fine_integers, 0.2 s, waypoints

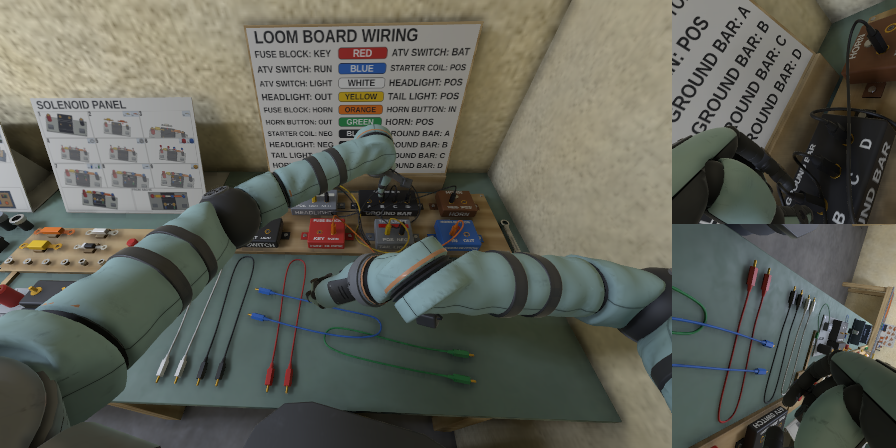R 347 90 146, 71 26 -66, -54 80 -27, 12, tips 14 22 90, 14 57 91, 6 36 63. L 664 39 80, 2 5 -100, -98 21 -1, 9, tips 13 -24 105, 13 -55 105, 6 -37 63. Base. Head 14 43. Camera 121 20 544, 64 18 -74, 24 -97 -2
34674,9018,14609,-7980,21411,-42,1199,1421,2203,9025,1430,5698,9126,550,3627,6294,66383,3904,8011,-19476,24091,421,887,1254,-2448,10459,1290,-5516,10481,562,-3674,6277,0,0,0,2427,7510

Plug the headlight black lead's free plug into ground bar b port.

34653,9023,14618,-7981,21404,-45,1211,1424,2194,9026,1441,5721,9130,549,3673,6274,66375,3890,8000,-19477,24088,426,276,1255,-2946,10459,1291,-5304,10575,560,-3672,6285,22,-14,-4,2424,7510
